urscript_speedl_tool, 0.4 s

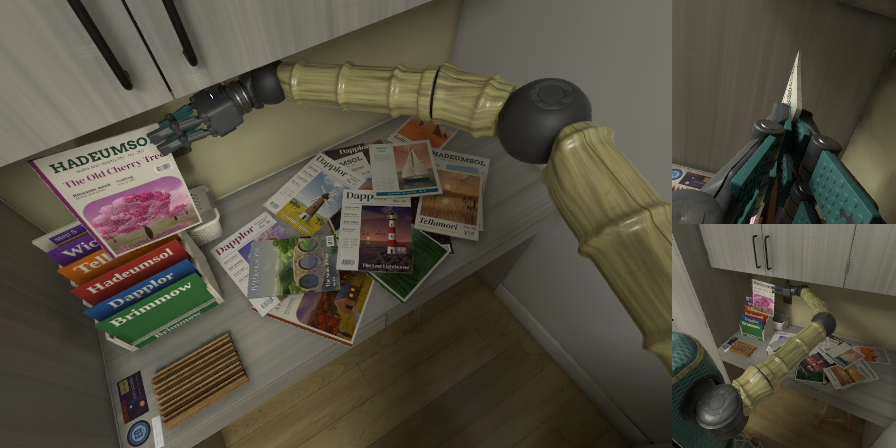R -353 440 499, -84 10 -53, -53 3 85, 3. Base. Camera 909, -6 83 56, 100 7 0

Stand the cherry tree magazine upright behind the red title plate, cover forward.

speedl(in_tool([0.015, 0.002, 0.157, 0.01, 0.03, 0.01]), a=5)
rq_move(254)
set_base([0.000, 0.000, 0.000])
